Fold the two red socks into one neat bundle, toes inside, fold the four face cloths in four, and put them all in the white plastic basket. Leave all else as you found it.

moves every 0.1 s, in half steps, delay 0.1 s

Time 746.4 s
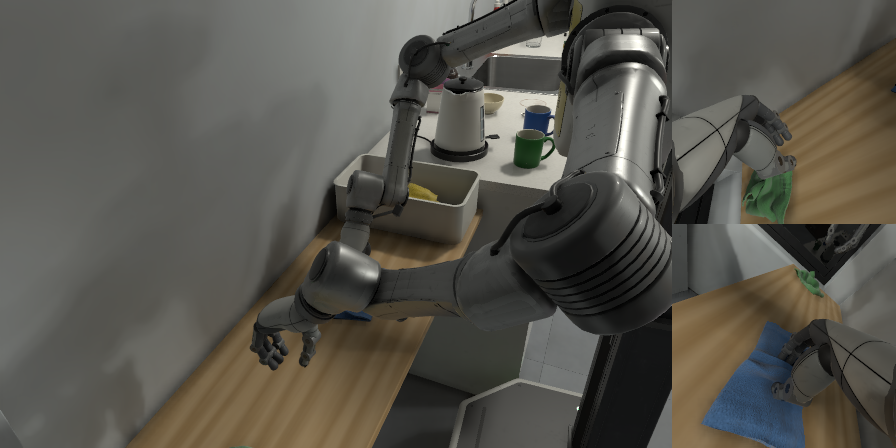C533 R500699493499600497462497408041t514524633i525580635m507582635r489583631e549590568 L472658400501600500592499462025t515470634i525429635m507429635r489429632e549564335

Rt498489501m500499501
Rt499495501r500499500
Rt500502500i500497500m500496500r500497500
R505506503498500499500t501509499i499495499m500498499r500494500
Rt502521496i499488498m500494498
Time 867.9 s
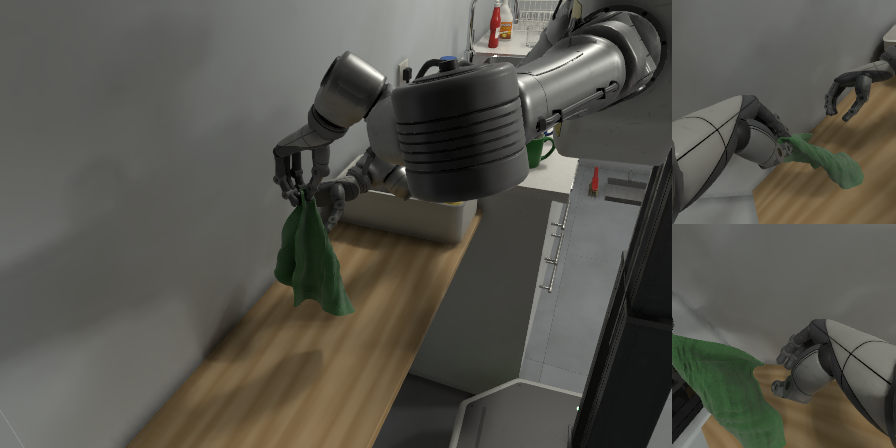C533 R479648480478537410403500524028t515529634i525573636m506572635r489573631e588631569 L481610447496599489581497442000t519450631i524435636m506439635r489444631e524550351

R493496492498506499500 L510494519500492504500t502477488e496746545
R493494492498506499500 L510496499500484500500t502477488e515776581
R492492493497508501500 L509500487500480500500t502477488e530758617
R494494494497508501500 L515504490498480499500t502477488e529706639
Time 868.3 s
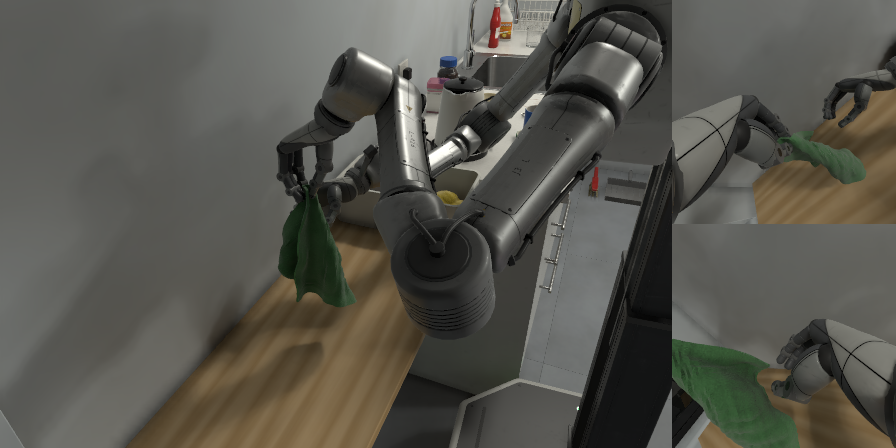C533 R477647478474536410404500528028t515529634i525573636m506572635r489573631e589634564 L482610447497599491587498451000t519450631i524435636m506439635r489444631e527601365

R494494494497508501500 L518502501496484498500t502477488e514628620
R494494494499506502500 L515502506496486498500t502477488e502562579
R495494493499506502500 L508500507496490500500t502477488e494518536
R497496494 L503500504497494501500t502477488e491498509
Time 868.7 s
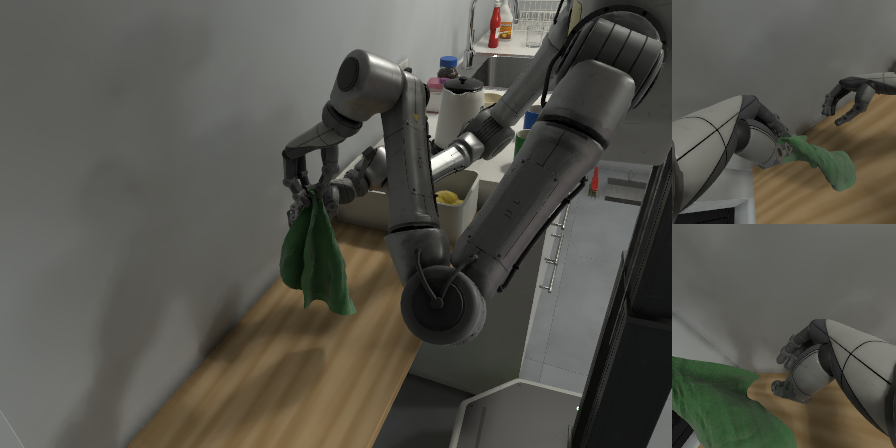C533 R475646477469535411405500533028t515529634i525573636m506572635r489573631e590636558 L484611447499599490592497460000t519450631i524435636m506439635r489444631e529619382

L503498504t502477488e491492500
Lt502477488
Lt502477488
Lt502477488
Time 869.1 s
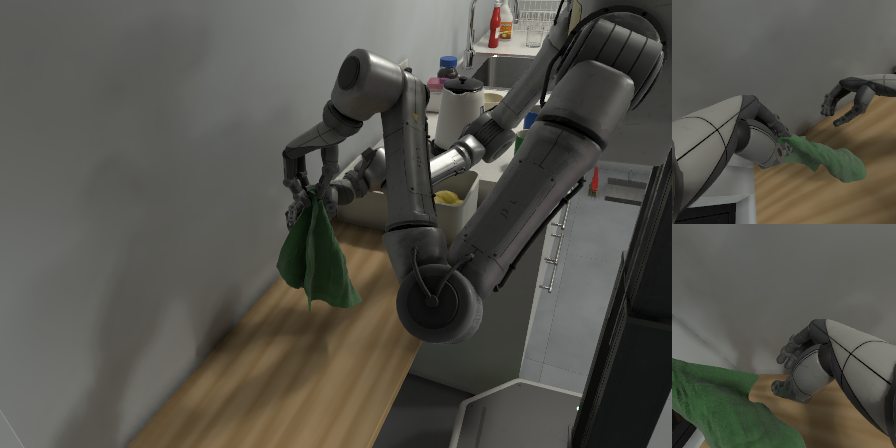C533 R475646476469534411406500533028t515529634i525573636m506572635r489573631e590637557 L484611447499599489592497461000t519450631i524435636m506439635r489444631e529618381

L504498502500498500500t502477488
Lt502477488
L503498499500500500500t502477488
Lt502477488
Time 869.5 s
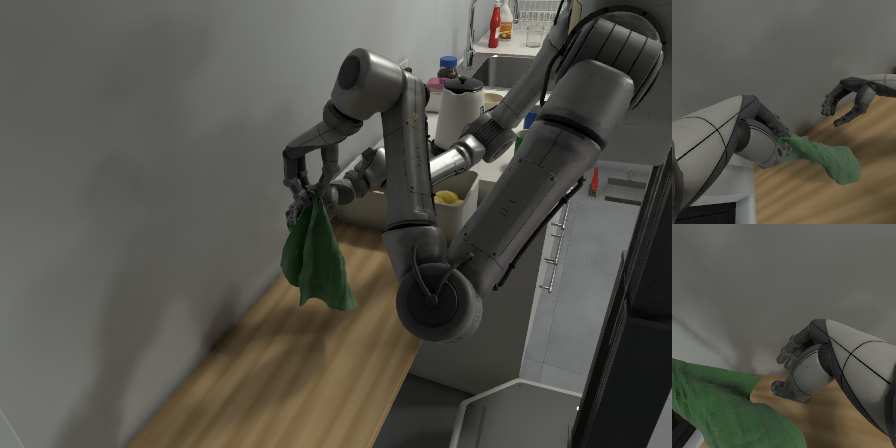C533 R475646476469534411406500533028t515529634i525573636m506572635r489573631e590637557 L484611448499599489592496462000t519450631i524435636m506439635r489444631e528618382

Lt502477488
Lt502477488
Lt502477488
Lt502477488
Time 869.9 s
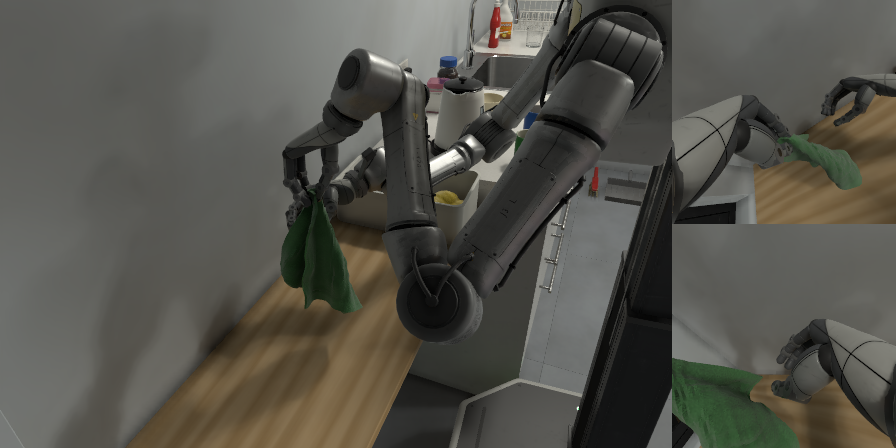C533 R475646476469534411406500533028t515529634i525573636m506572635r489573631e590637557 L484611447499599489592496462000t519450631i524435636m506439635r489444631e528618381

Lt502477488
Lt502477488
Lt502477488
Lt502477488
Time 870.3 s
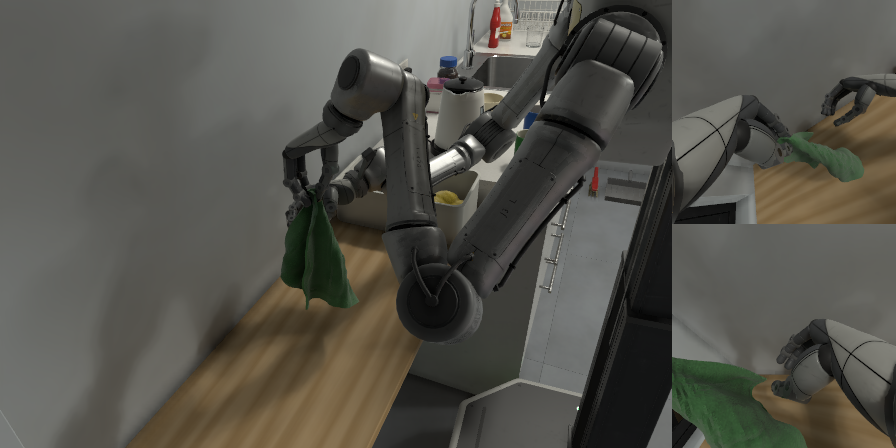C533 R475646476469534411406500533028t515529634i525573636m506572635r489573631e590637557 L484611447499599489592496462000t519450631i524435636m506439635r489444631e528618381

Lt502477488
Lt502477488
Lt502477488
Lt502477488
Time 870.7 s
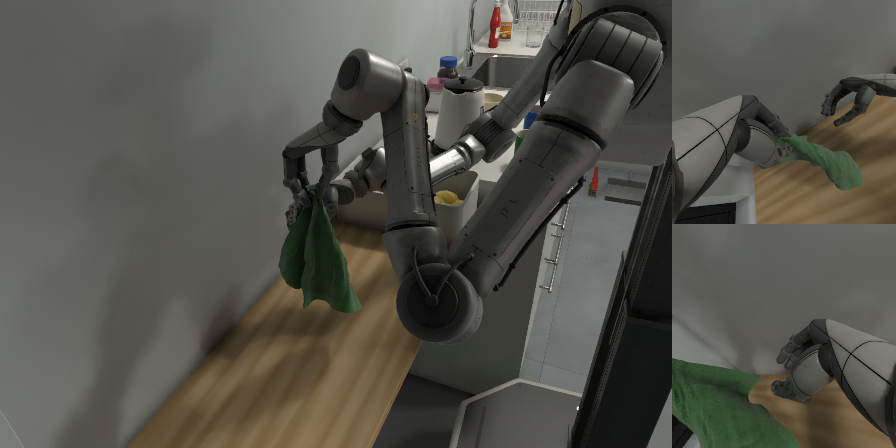C533 R475646476469534411406500533028t515529634i525573636m506572635r489573631e590637557 L484611447499599489592496462000t519450631i524435636m506439635r489444631e529618381

Lt502477488
Lt502477488
Lt502477488
Lt502477488
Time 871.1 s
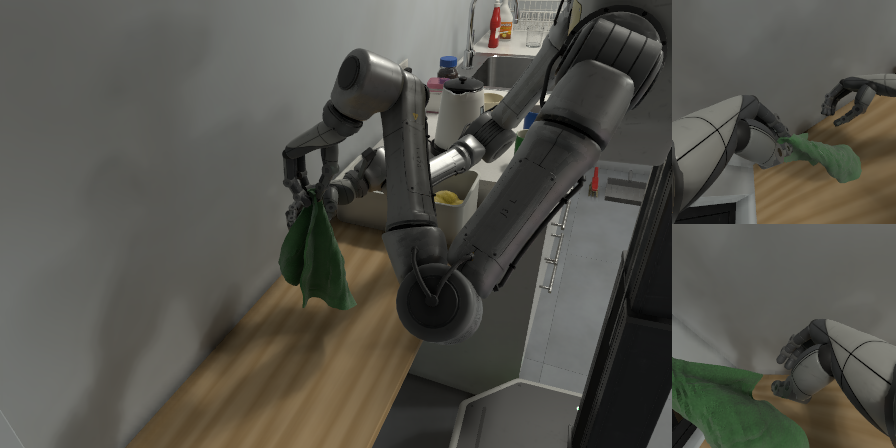C533 R475646476469534411406500533028t515529634i525573636m506572635r489573631e590637557 L484611447499599489592496462000t519450631i524435636m506439635r489444631e529618381

Lt502477488
Lt502477488
Lt502477488
Lt502477488
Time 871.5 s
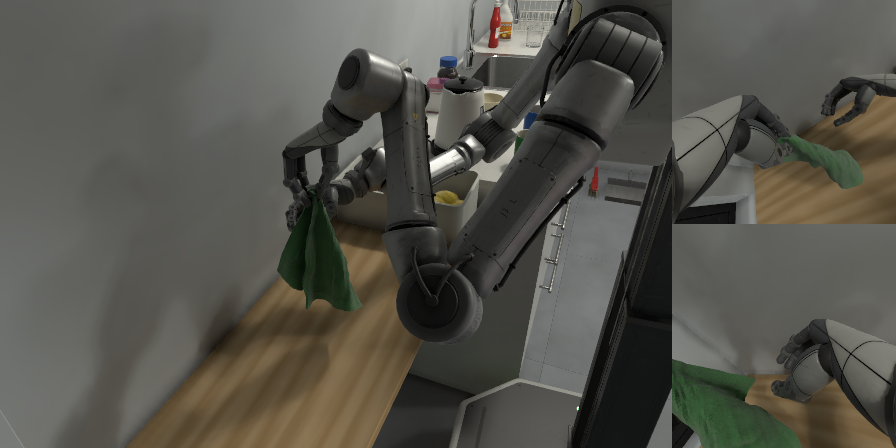C533 R475646476469534411406500533028t515529634i525573636m506572635r489573631e590637557 L484611447499599489592496462000t519450631i524435636m506439635r489444631e529618381

Lt502477488
Lt502477488
Lt502477488
Lt502477488
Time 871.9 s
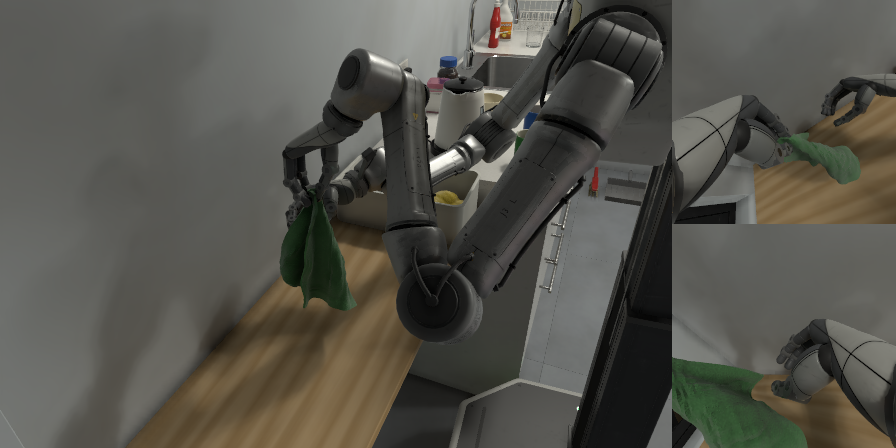C533 R475646476469534411406500533028t515529634i525573636m506572635r489573631e590637557 L484611447499599489592496462000t519450631i524435636m506439635r489444631e529618381

Lt502477488
Lt502477488
Lt502477488
Lt502477488
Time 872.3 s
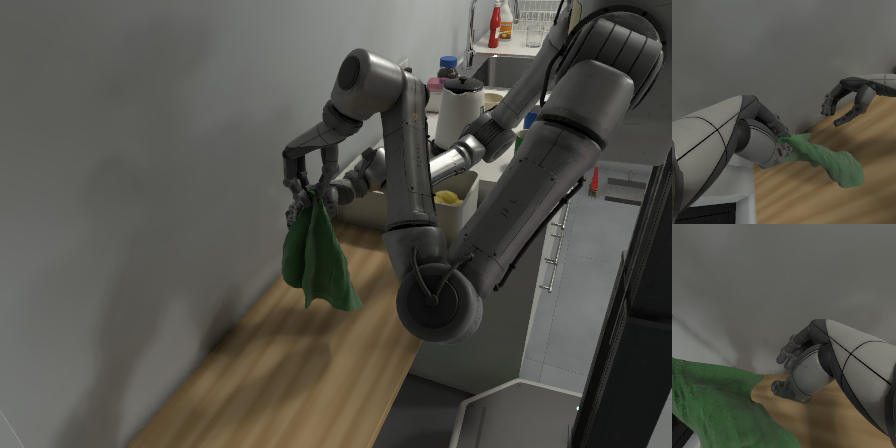C533 R475646476469534411406500533028t515529634i525573636m506572635r489573631e590637557 L484611447499599489592496462000t519450631i524435636m506439635r489444631e529618381

Lt502477488
Lt502477488
Lt502477488
Lt502477488
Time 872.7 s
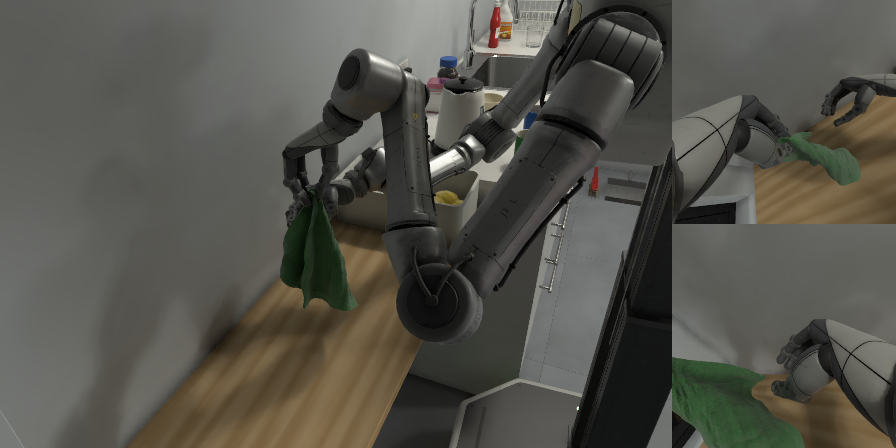C533 R475646476469534411406500533028t515529634i525573636m506572635r489573631e590637557 L484611447499599489592496462000t519450631i524435636m506439635r489444631e529618381

Lt502477488
Lt502477488
Lt502477488
Lt502477488
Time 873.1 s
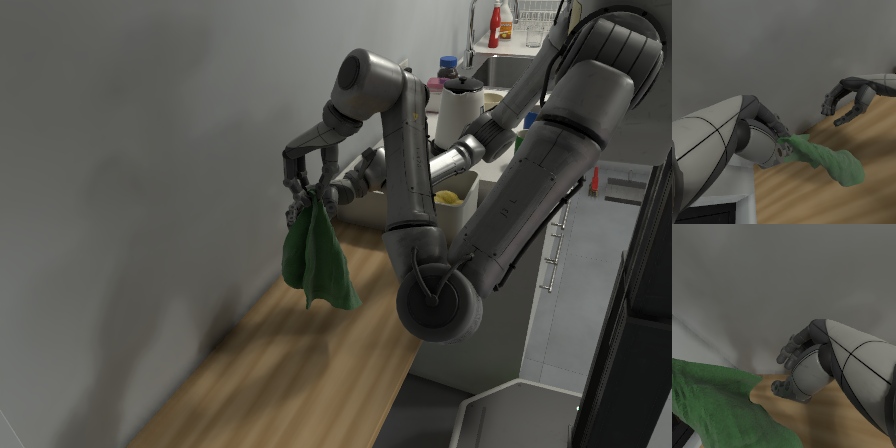C533 R475646476469534411406500533028t515529634i525573636m506572635r489573631e590637557 L484611447499599489592496462000t519450631i524435636m506439635r489444631e529618381

Lt502477488
Lt502477488
Lt502477488
Lt502477488
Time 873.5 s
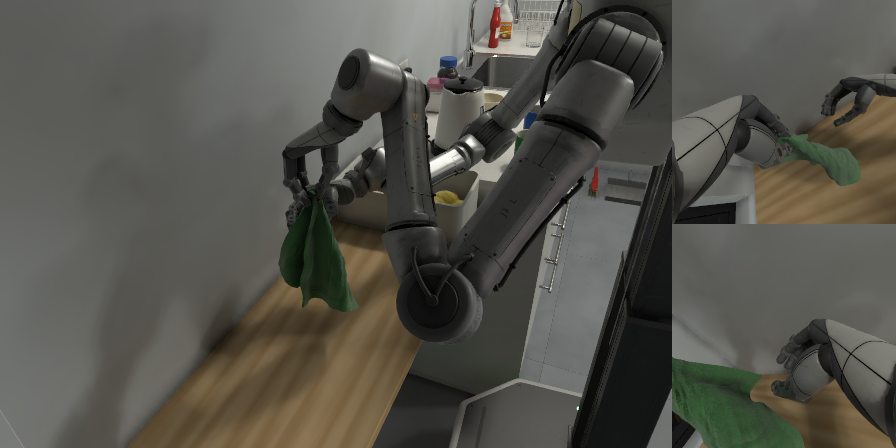C533 R475646476469534411406500533028t515529634i525573636m506572635r489573631e590637557 L484611447499599489592496462000t519450631i524435636m506439635r489444631e529618381

Lt502477488
Lt502477488
Lt502477488
Lt502477488
